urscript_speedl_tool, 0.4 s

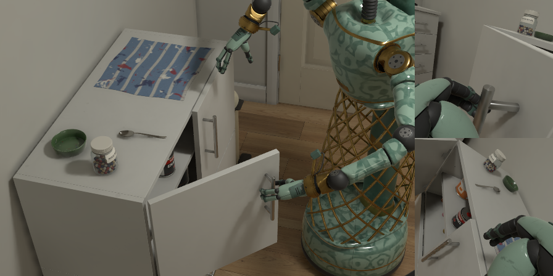R 33 1174 1733, 0 100 0, -88 0 -47, 81, tips 13 -10 103, 18 89 104, 3 90 105. L 114 1366 1399, -56 50 66, 77 0 64, 39, tips 13 -14 104, 18 -66 105, 3 -64 105. Camera 2129, -3 64 77, 100 5 0

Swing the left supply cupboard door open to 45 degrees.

speedl(in_tool([0.000, 0.000, 0.000, 0.00, 0.00, 0.00]), a=5) # right
rq_move(0) # right
set_thumb([0.000, 0.000, 0.000]) # right
set_index([0.000, 0.000, 0.000]) # right
set_middle([0.000, 0.000, 0.000]) # right
speedl(in_tool([-0.022, 0.015, -0.114, 0.00, 0.00, 0.00]), a=5) # left
rq_move(118) # left
set_thumb([0.000, 0.000, 0.000]) # left
set_index([0.000, 0.000, 0.000]) # left
set_middle([0.001, -0.003, -0.001]) # left
